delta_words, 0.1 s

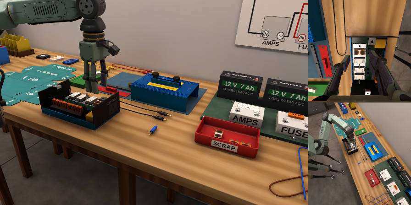R -178 303 717, 0 100 0, -44 0 -90, 52. Base. Camera 1209, 1 45 89, 100 -3 0

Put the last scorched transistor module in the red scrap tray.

R down 22 B500500500
